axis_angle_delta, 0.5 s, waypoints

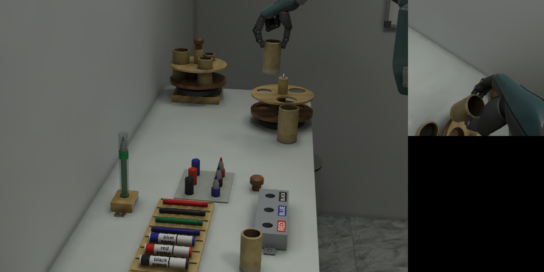R 479 5 279, 0 0 -100, 96 27 0, 42, tips 15 18 124, 24 74 125, 6 75 125, -10 43 56, -22 42 51. Base. Camera -294 1729 723, 46 -81 -36, -86 -50 2

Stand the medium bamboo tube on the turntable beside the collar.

position: -0.9 -13.1 -0.3; rotation: 0.01 0.10 1.00 4.1; gripper: 2.7; thumb: 0.2 2.4 -0.5; index: -0.1 -1.2 -0.3; middle: 0.0 -1.3 -0.4; ring: 0.0 -0.1 0.0; little: 0.1 -0.1 0.1
base: 0.0 0.0 0.0
